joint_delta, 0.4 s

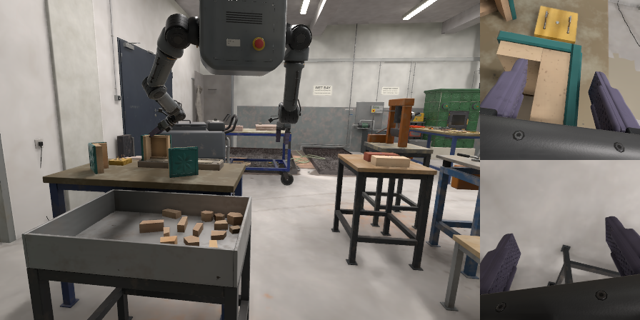R joints 15 2 13 85 5 -99 59, 511 -344 947, 2 3 -100, 97 23 3, 94. L joints 46 29 -57 53 -17 -83 -59, 638 461 983, 19 77 -60, 97 -25 -1, 68. Torso joints 602. Base. Camera -1139 155 1141, 97 -14 -18, -14 -99 1

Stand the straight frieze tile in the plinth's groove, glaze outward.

L444601525714446483492500 B500500500
